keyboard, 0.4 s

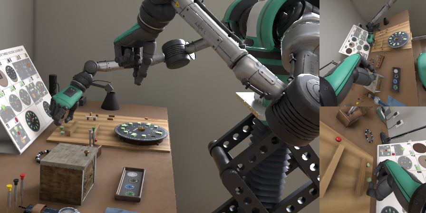R -306 399 1138, -27 96 9, -35 -1 -94, 12, tips 18 28 107, 17 66 108, 7 43 74, -10 40 66, -22 39 59. L -37 145 776, 1 100 0, 59 0 -81, 0, tips 14 -41 123, 18 -52 126, 6 -44 68, -10 -42 60, -21 -40 54. Base. Camera 1206, 2 26 97, 100 -10 0

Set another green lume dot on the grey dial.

R> a1 f2 s1
